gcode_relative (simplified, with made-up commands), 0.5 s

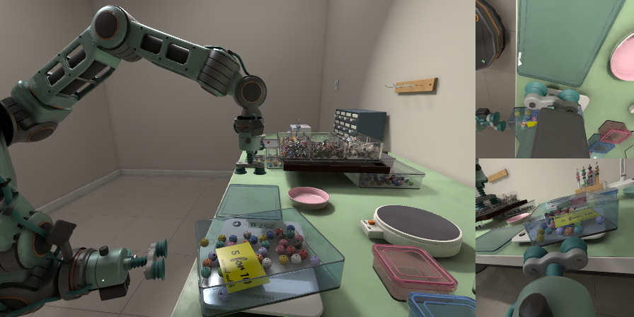R 552 7 35, 94 35 -1, 35 -94 -1, 40. L 675 237 105, 1 0 -100, 100 -3 1, 40. Camera 712 -272 281, -13 96 -26, 99 12 -2

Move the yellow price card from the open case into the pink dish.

T1 G91 G1 X-1.8 Y-0.2 Z0.3
T2 G91 G1 X0.3 Y-62.4 Z10.7 A-0.2 B0.3 C-18.8 S40.0
